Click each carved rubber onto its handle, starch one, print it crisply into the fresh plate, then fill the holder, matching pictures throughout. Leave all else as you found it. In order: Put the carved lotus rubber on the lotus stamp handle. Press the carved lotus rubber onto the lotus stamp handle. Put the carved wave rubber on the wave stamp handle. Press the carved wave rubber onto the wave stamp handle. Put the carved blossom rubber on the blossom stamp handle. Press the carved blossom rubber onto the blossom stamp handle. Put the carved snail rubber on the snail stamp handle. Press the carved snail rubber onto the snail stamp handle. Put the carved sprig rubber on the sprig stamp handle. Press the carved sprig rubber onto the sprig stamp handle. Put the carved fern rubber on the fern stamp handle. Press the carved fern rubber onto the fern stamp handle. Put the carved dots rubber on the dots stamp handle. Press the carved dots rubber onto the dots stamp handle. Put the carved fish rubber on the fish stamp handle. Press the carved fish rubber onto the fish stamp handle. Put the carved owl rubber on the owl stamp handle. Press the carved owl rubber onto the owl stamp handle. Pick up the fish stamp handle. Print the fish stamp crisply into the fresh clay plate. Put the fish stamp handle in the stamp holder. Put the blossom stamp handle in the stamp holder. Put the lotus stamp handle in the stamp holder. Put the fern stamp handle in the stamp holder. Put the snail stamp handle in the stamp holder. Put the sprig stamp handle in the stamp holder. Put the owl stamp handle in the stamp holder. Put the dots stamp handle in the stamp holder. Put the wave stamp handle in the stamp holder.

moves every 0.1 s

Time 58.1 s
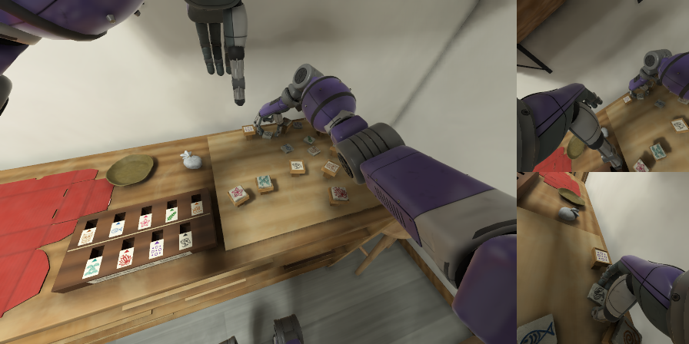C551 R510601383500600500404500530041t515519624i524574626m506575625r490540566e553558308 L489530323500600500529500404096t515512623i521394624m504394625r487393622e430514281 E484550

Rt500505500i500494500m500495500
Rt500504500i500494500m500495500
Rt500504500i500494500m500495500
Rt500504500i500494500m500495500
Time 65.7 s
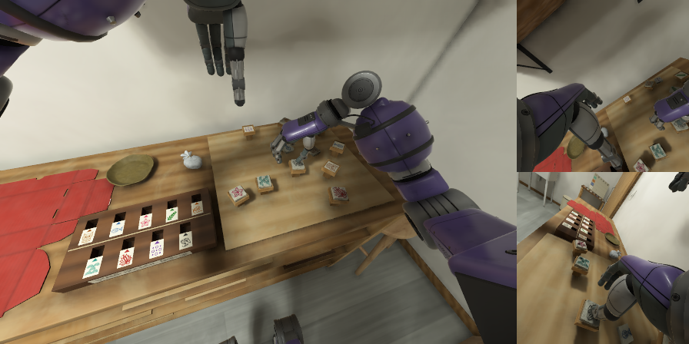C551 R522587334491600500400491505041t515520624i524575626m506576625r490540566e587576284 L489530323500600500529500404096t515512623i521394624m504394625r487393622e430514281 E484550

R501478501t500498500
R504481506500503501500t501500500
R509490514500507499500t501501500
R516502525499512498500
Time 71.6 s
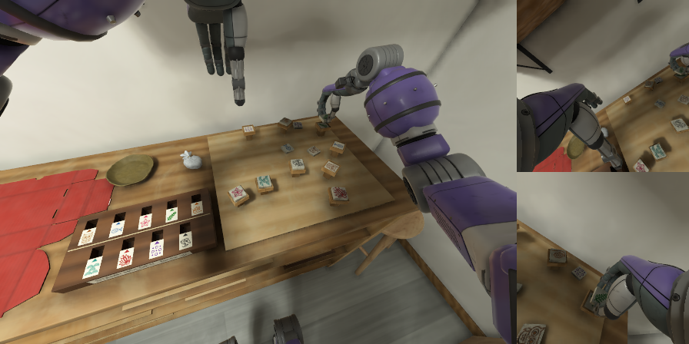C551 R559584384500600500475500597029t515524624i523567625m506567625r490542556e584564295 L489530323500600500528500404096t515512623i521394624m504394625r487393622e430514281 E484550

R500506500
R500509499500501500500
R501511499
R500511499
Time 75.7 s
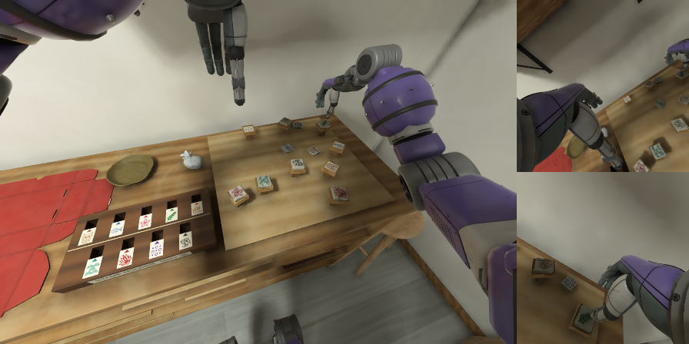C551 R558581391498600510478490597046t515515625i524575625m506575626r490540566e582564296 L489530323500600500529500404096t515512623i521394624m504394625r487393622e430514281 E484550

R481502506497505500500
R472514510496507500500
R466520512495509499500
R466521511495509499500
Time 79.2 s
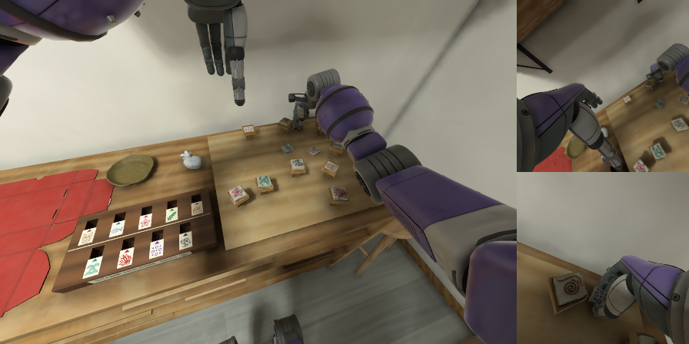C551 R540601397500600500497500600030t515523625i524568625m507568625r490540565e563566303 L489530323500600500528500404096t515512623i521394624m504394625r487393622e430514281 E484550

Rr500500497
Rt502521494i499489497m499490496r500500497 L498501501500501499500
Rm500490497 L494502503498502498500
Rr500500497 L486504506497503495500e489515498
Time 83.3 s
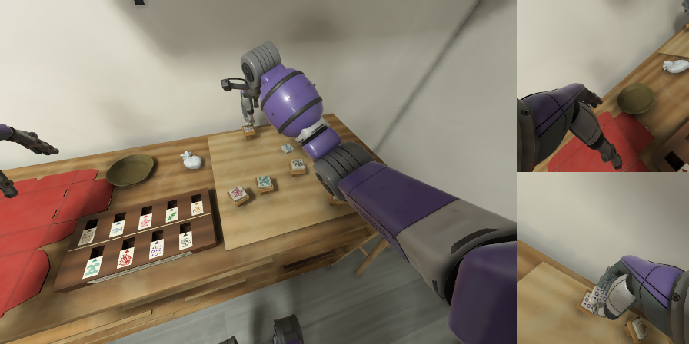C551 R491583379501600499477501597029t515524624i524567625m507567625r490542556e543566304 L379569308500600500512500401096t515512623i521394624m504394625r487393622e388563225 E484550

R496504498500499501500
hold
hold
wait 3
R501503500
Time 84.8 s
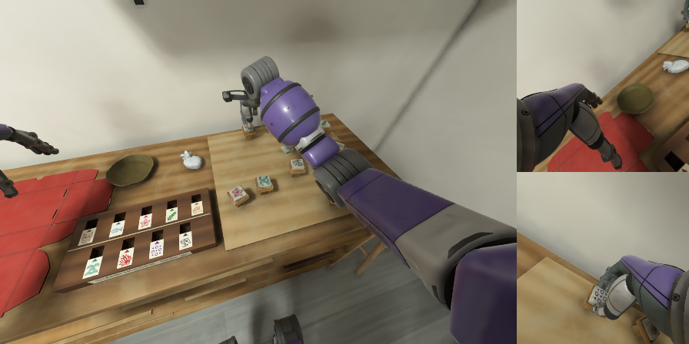C551 R491590378500600500477500597029t515524624i524567625m507567625r490542556e543569302 L379569308500600500512500401096t515512623i521394624m504394625r487393622e388563225 E484550

hold
R500500500500500500500
hold
hold
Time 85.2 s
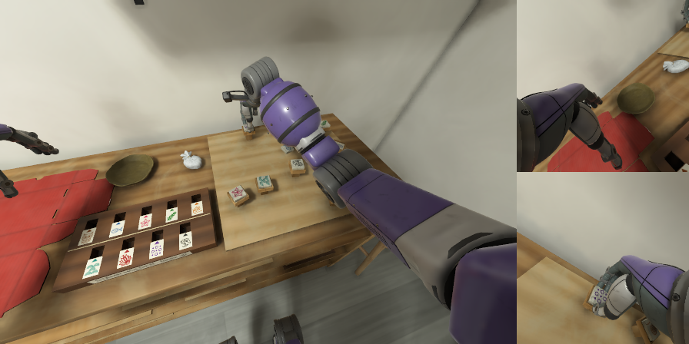C551 R491590378500600500477500597029t515524624i524567625m507567625r490542556e543569302 L379569308500600500512500401096t515512623i521394624m504394625r487393622e388563225 E484550

hold
Rt501517496i498491498m499491497r500501500
R500501500t500507499i499496499m500496499
R500502499t500499500i501500500m500501500r500499500
Rt500499500i501501500r500499500
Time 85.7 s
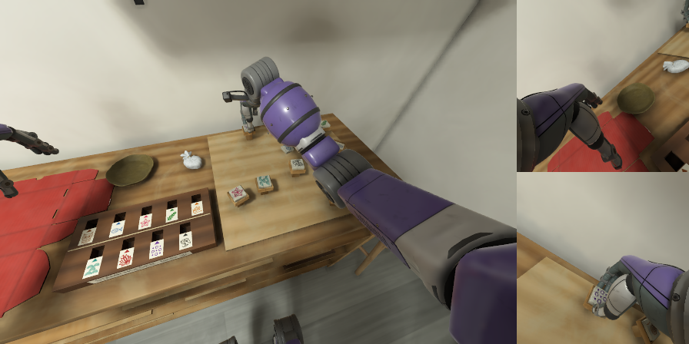C551 R491590378500600500477500597030t515523625i524567625m506567625r490543556e543569302 L379569308500600500512500401096t515512623i521394624m504394625r487393622e388563225 E484550

Rt500499500i500502500m500502500
Rt500499500i500503500m500503501
Rt500496500i500505500m500506501
Ri500505500m500508501r500499505
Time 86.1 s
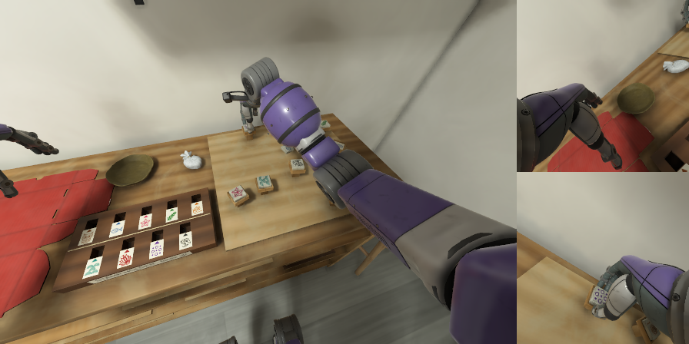C551 R491590378500600500477500597036t515520625i524571625m506571625r490542556e543569302 L379569308500600500512500401096t515512623i521394624m504394625r487393622e388563225 E484550

Rt500498500m500508500r500499506
Rm500503500r500500507
Rm500499500r500499505
R500492501502500500500r500499504
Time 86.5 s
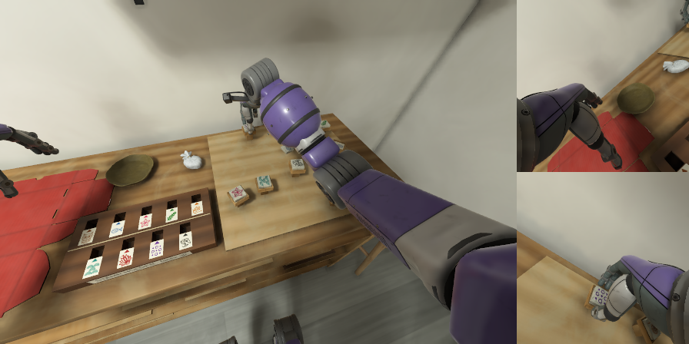C551 R491590378500600500477500597043t515518625i524575625m506577625r490541563e543569302 L379569308500600500512500401096t515512623i521394624m504394625r487393622e388563225 E484550

R500484502505500500500
R498484510507500501500
R497490519507500502500
R497498518505500501500
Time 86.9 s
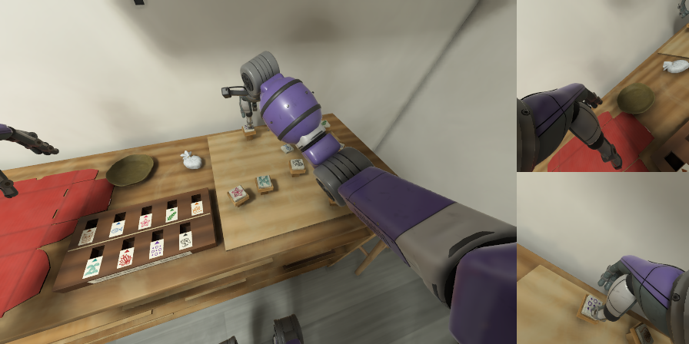C551 R490585381499600507477493597042t515518625i524575625m506575626r490540566e543568303 L379569308500600500512500401096t515512623i521394624m504394625r487393622e388563225 E484550

R499504509
R499510501
R500515498
R500517498
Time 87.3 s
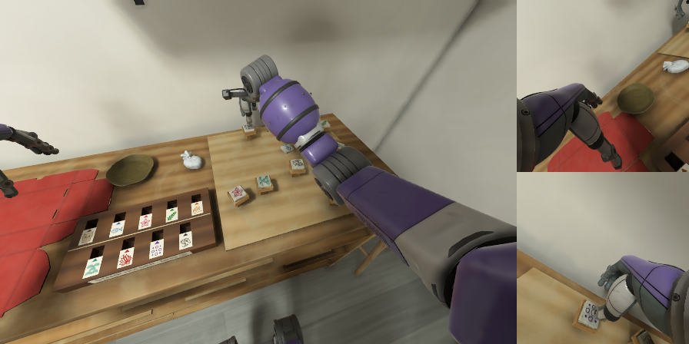C551 R490586385498599511477489597041t514519624i524575625m506575626r490540566e542568303 L379569308500600500512500401096t515512623i521394624m504394625r487393622e388563225 E484550

R501521499
R501522500
Rt502497501
hold
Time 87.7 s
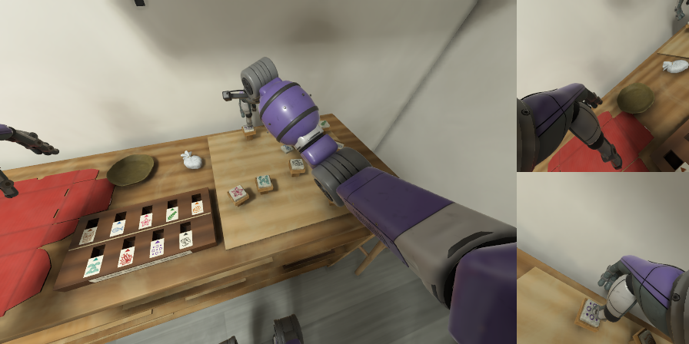C550 R489587385498599510477490597039t514521623i524575625m506575626r490540566e542568303 L379569308500600500512500401096t515512623i521394624m504394625r487393622e388563225 E484550

hold
R501509500t502496502
R501497500t503495502
R501487501
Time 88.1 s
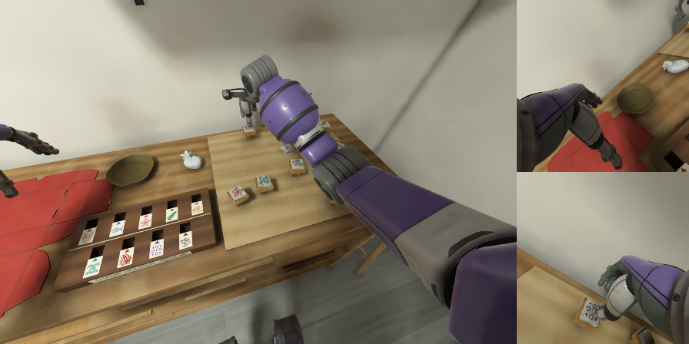C551 R490586384498600509477491597041t515519625i524575625m506575626r490540566e542568303 L379569308500600500512500401096t515512623i521394624m504394625r487393622e388563225 E484550

R501479499t502496501
R508482494501498500500t499501500
R517492490499496500500t498502499
R531505483497492499500
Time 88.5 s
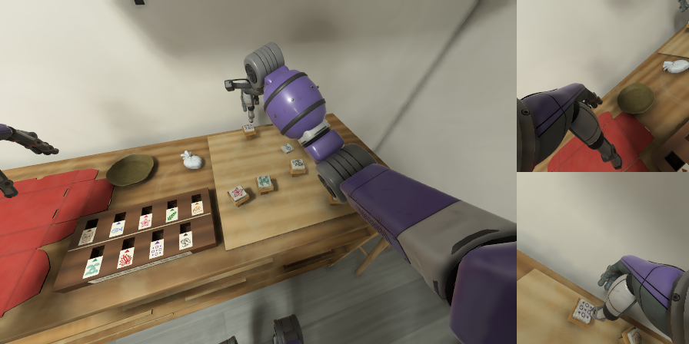C551 R493580382498600509474491596043t516517625i524575625m506575626r490540566e545567304 L379569308500600500512500401096t515512623i521394624m504394625r487393622e388563225 E484550

R541512476497489499500
R548516471496488499500
R549517470496487499500
R547516471496488498500e549510479
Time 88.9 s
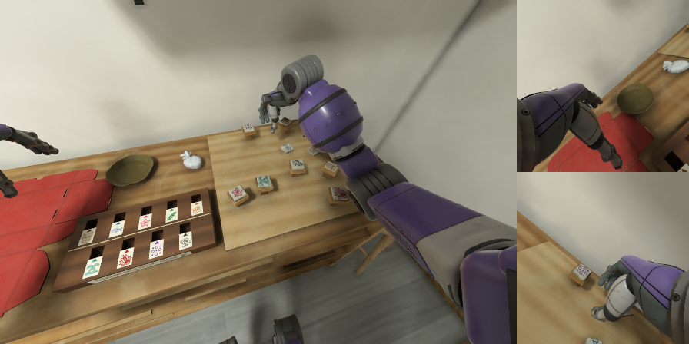C551 R509585373498600505461494592042t515518624i524575625m506575626r490540566e563575296 L379569308500600500512500401096t515512623i521394624m504394625r487393622e388563225 E484550

R542515474496489498500
R531516481496492499500
R520518488497494499500
R509512495
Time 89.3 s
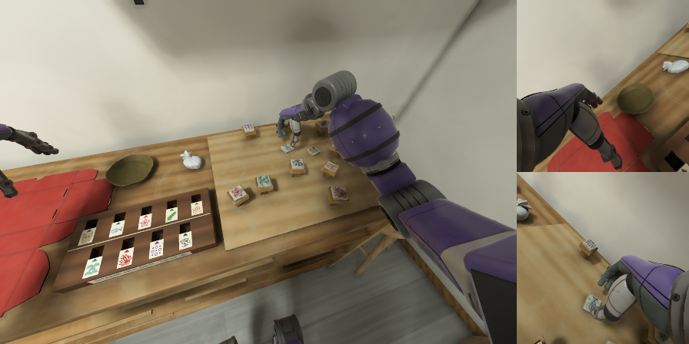C551 R525592363500600501447500585042t515518624i524575625m506575626r490540566e577577289 L379569308500600500512500401096t515512623i521394624m504394625r487393622e388563225 E484550

hold
hold
hold
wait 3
R500505500t500498500i499503500m500502500
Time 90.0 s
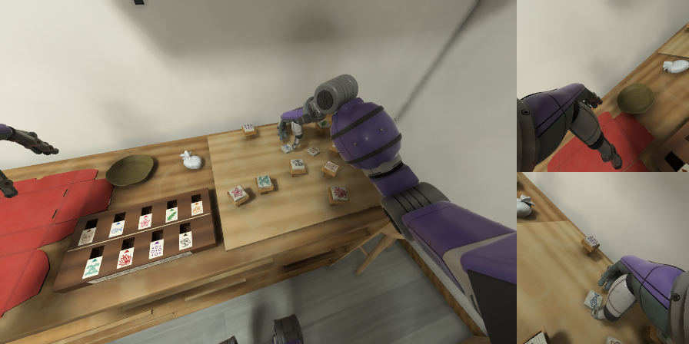C551 R525594362501600500447500585042t515518624i524575625m506575626r490540566e578578288 L379569308500600500512500401096t515512623i521394624m504394625r487393622e388563225 E484550

R500511500
R501515499i500502500
R500515500500500501500
R500512500
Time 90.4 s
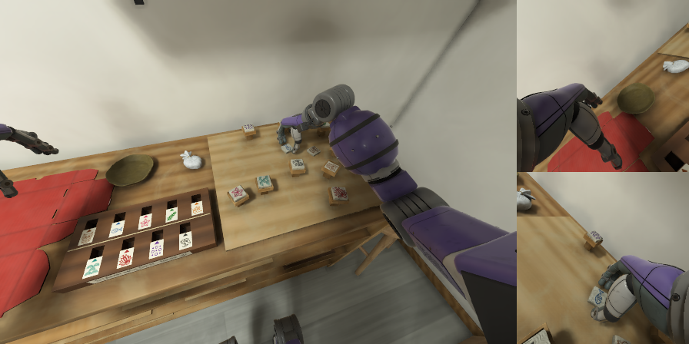C551 R525599362500600500447500585046t515516624i524577625m506577626r490540566e578579286 L379569308500600500512500401096t515512623i521394624m504394625r487393622e388563225 E484550

R500509500
hold
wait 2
Rt500505500i500495500m500495500
hold
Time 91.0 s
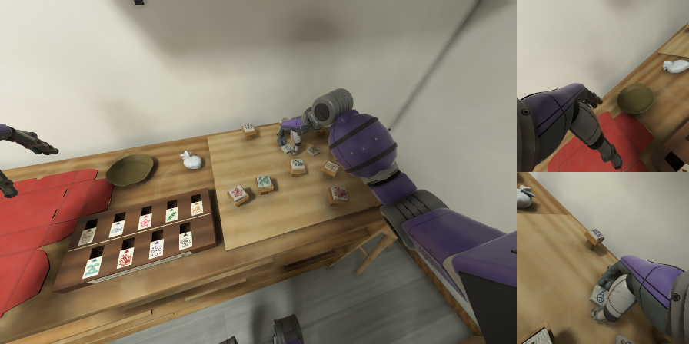C551 R525601362500600500447500585044t515517624i524576625m506576625r490540566e578580286 L379569308500600500512500401096t515512623i521394624m504394625r487393622e388563225 E484550

Rt500505500i500495500m500495500
Rt500504500i500495500m500495500
Rt500504500i500495500m500495500
Rt500504500i500494500m500495500
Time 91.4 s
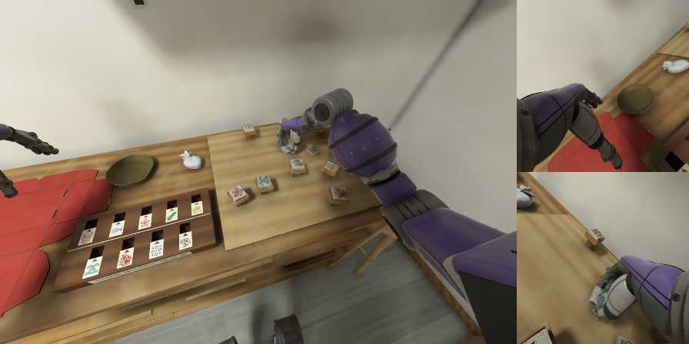C551 R526601362500600500447500585033t515522624i524570626m506570625r490540566e578580286 L379569308500600500512500401096t515512623i521394624m504394625r487393622e388563225 E484550

Rt501500500i500494500m500494500
Rt500505499i499498499m500498499
Rt501514497i499495498m500495498r500501498
Rt502522494i499493497m499493496r500500497
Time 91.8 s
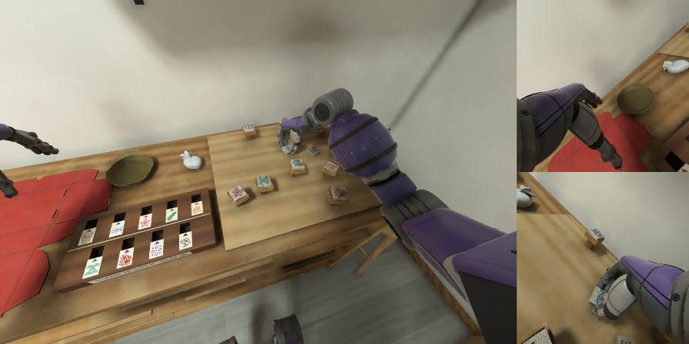C551 R526601362500600500447500585031t515521625i524567625m507567625r490540566e578580286 L379569308500600500512500401096t515512623i521394624m504394625r487393622e388563225 E484550

R500499500t502522495i499491498m499492497r500500497
R503489500500499500500t502521495i499490498m499491497r500500497
R508477499500497500500m500490497r500500497
R525472497500492500500r500500497
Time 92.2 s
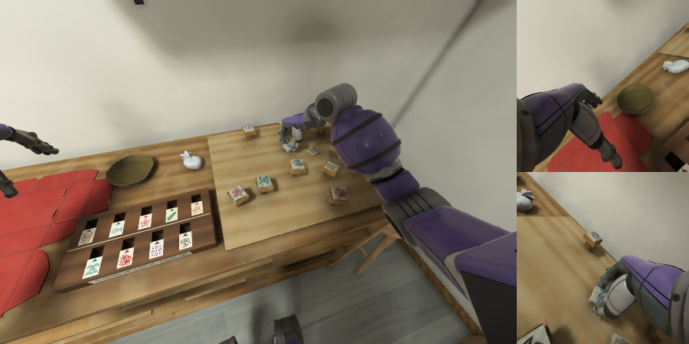C551 R527597362500600500446500584029t515524624i524568626m506568625r490540561e579579287 L379569308500600500512500401096t515512623i521394624m504394625r487393622e388563225 E484550

R542473494500486500500t501520495i498489497r500501497
R555477492500482500500
R559479491499480500500r500501497
R555482491499480500500
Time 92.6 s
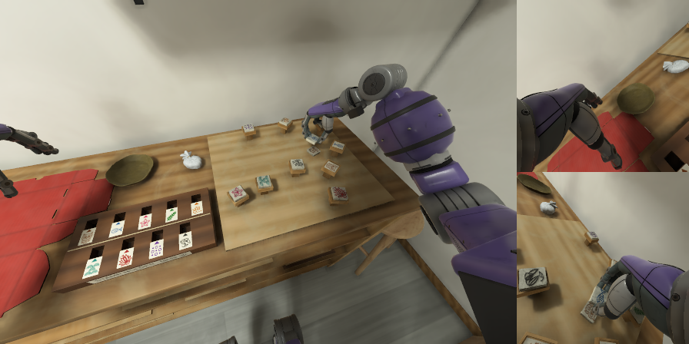C551 R547587359500600500427500569029t515524624i523567625m507567625r490542558e593570284 L379569308500600500512500401096t515512623i521394624m504394625r487393622e388563225 E484550

R550485492500482500500
R538494494500487500500r500501499
R526502496499491500500
R513504498
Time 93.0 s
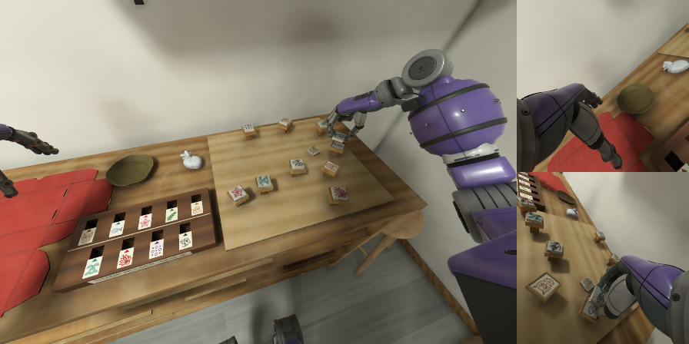C551 R564583356500600500415500552029t515524624i523567625m507567625r490542556e600565281 L379569308500600500512500401096t515512623i521394624m504394625r487393622e388563225 E484550

hold
R500501500500500499500
hold
hold
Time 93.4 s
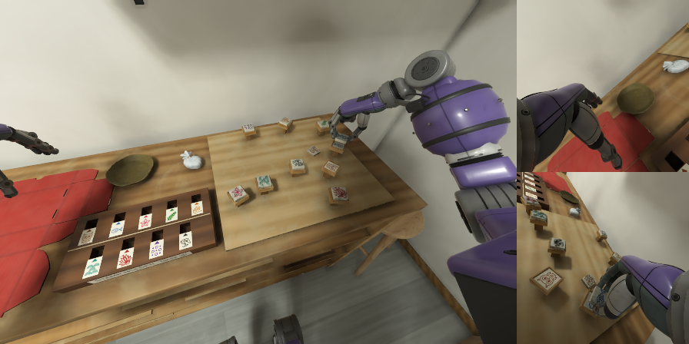C551 R565584356500600500414500551029t515524624i523567625m507567625r490543556e601565281 L379569308500600500512500401096t515512623i521394624m504394625r487393622e388563225 E484550

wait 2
R500503500
R500506500
R501509500
R501510499
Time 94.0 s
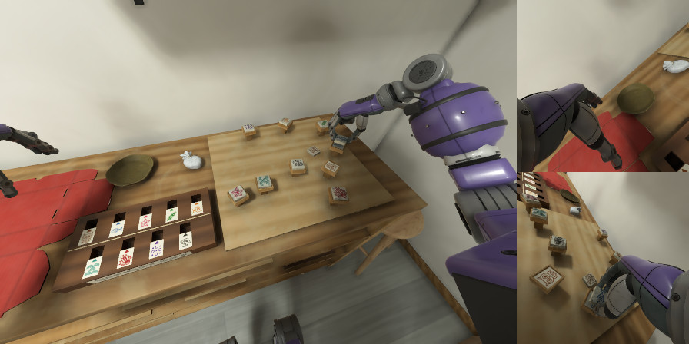C551 R565586356500600500414501551029t515524624i523567625m507567625r490543556e600565280 L379569308500600500512500401096t515512623i521394624m504394625r487393622e388563225 E484550

R500510500
R500509500
R500507500
R500504500
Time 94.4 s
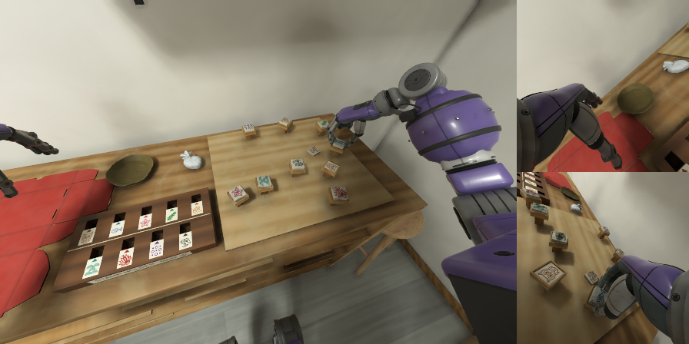C551 R565589356500600500414500551029t515524624i523567625m507567625r490543556e600567279 L379569308500600500512500401096t515512623i521394624m504394625r487393622e388563225 E484550

hold
hold
hold
R500500500500500500500
hold
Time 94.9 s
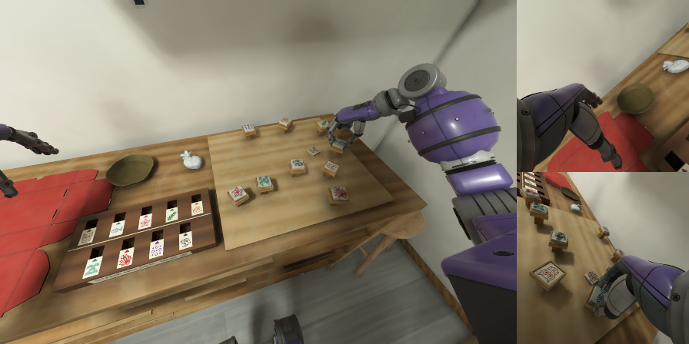C551 R565590356500600500414500551029t515524624i523567625m506567625r490543556e600567279 L379569308500600500512500401096t515512623i521394624m504394625r487393622e388563225 E484550

hold
hold
Rt501513497i500494498m500494498
R501501500t500502500i500499500m500499500
R501502500t500499500i500501500m500501500
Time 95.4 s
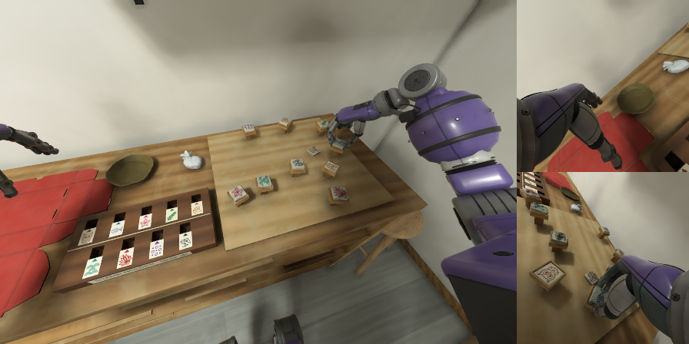C551 R565589356500600500414500551029t515523624i524567625m507567625r490543556e600567279 L379569308500600500512500401096t515512623i521394624m504394625r487393622e388563225 E484550

Rt500499500i499502500m500502500
Rt500499500i500502500m500502500
Rt500498500i500503500m500503500
Rt500495500i500506500m500507501r500499503
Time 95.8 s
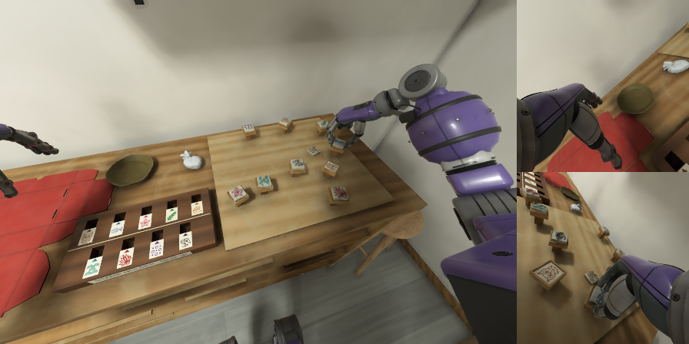C551 R565590356500600500414500551034t515521625i523570626m507569625r490543556e600567279 L379569308500600500512500401096t515512623i521394624m504394625r487393622e388563225 E484550

Rm500508501r500499505
Rt500498500i500503500m500507501r500499505
Rm500501500r500499506
R500497500500499501500t501501500r500499505
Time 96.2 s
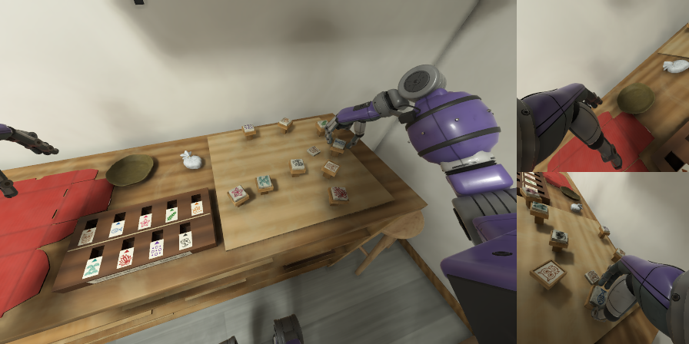C551 R565590356500600500414500551044t514517625i523575626m507577626r490541562e600567279 L379569308500600500512500401096t515512623i521394624m504394625r487393622e388563225 E484550

R499488501501499504500r500499504
R496483503503500506500m500499500
R489486509504500506500
R485494511503500505500
